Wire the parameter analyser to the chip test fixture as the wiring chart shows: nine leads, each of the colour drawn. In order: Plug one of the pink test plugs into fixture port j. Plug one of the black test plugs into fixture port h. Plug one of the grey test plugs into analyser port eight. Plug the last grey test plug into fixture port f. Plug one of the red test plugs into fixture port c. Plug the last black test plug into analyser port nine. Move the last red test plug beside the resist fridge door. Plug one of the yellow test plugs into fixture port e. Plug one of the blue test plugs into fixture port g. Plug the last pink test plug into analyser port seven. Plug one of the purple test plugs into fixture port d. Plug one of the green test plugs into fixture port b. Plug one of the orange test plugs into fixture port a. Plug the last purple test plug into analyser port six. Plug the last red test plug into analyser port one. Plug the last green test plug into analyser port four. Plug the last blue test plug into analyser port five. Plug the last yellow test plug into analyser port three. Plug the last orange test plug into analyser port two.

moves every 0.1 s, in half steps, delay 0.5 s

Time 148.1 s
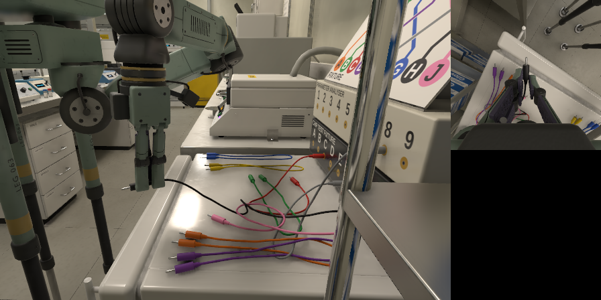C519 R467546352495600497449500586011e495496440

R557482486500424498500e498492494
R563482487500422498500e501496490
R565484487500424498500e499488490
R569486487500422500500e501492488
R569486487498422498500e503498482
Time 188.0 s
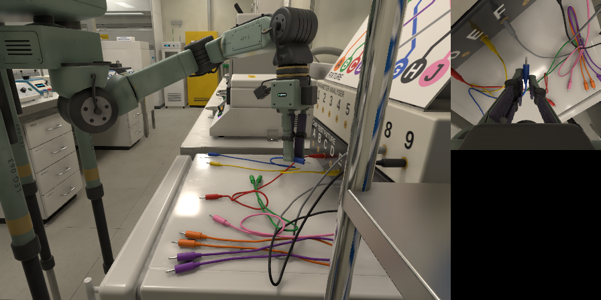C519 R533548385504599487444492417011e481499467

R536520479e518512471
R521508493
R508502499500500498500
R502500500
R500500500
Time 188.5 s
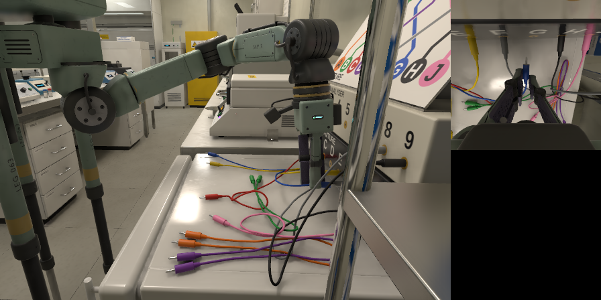C519 R541555367510599489495490401011e491500452

hold
R506500498500500502500
R512500499
R514500499
R514500499
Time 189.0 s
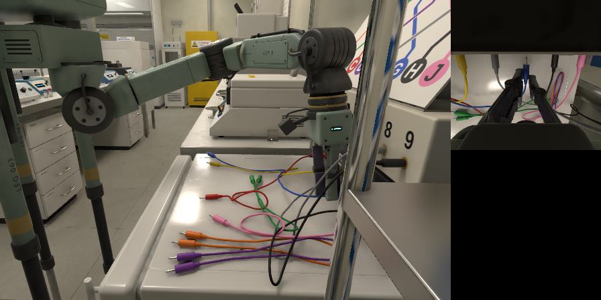C519 R546558364511599489497490401011e494502448

R514500499500500496500
R516500499499500490500
R516502497499500488500
R516500497499498488500
R518498497
R520498499
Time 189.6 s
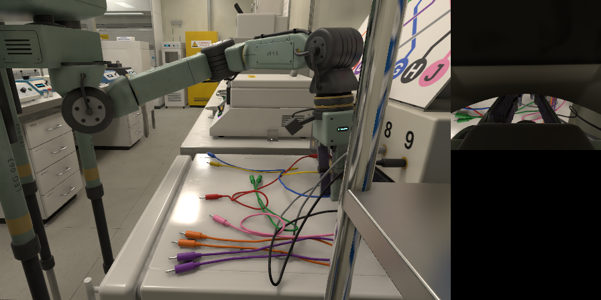C519 R549558364510599489497490401011e495502447

R520498499
R512500499
R504500498498500498500
R498500500
R496500500500500500500
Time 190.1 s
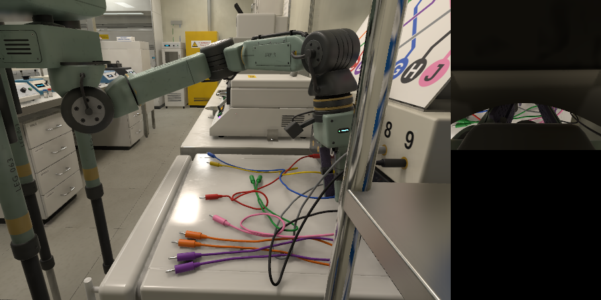C519 R550558364516598490497490401011e494502447

hold
hold
R496500500500502500510
R496500500500502500509
hold
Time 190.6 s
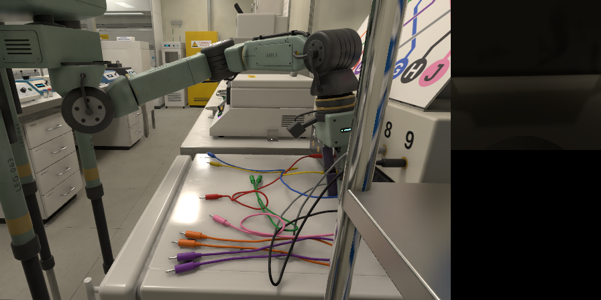C519 R552558364517598489497489401011e494503448

hold
R498496500
R482484503e492482505
R464470503500504500500
R450464502500524500500
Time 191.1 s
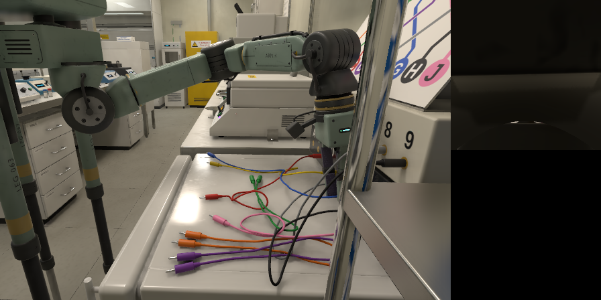C519 R551558364517598489496490401016e494503448

R444466502502548500500
R450478502502568500500e490508525
R460486499502578500500e497516518
R464492499502584500500e503524510
R468494500502582500500e505528508
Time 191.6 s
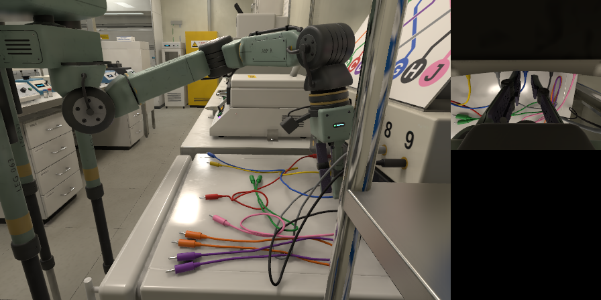C519 R548555364517598489496490401020e492500449

R468496500502582498500e508528503
R468496500500582498500e508526501
R468496500500582498500e508524499
R466498500500582498500e511524493
R464500499500584498500e511526493
